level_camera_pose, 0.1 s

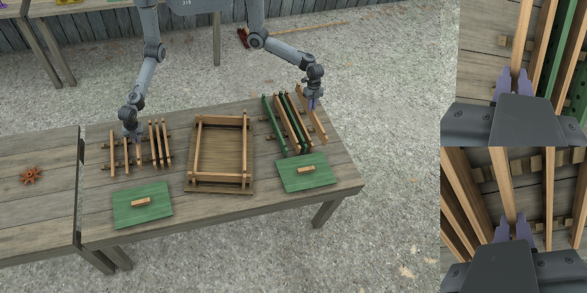R -428 1295 936, 0 100 -1, -98 -1 -22, 14. L 502 1259 1133, 8 94 -34, -98 1 -22, 14. Base. Camera 1390, 0 82 57, 100 0 0
R393824484500600499402499478014 L625815533508594466402501478014 B500500500

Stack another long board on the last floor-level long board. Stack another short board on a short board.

R393823484500600500402500478000 L618808524507594466402500480000
